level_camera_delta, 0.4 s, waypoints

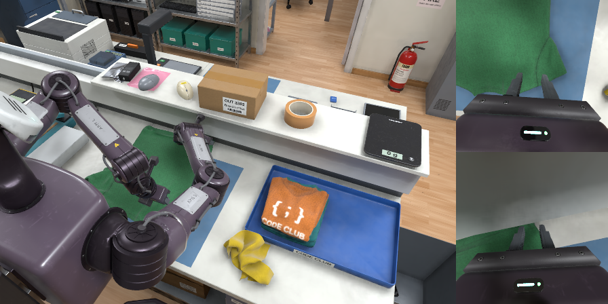R -96 923 966, 36 72 59, 85 0 -52, 30. L -240 881 635, 14 93 35, 93 0 -37, 40. Base. Camera 975, -1 72 70, 100 1 0

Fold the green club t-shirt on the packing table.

R493488490 L500500500 B500500500
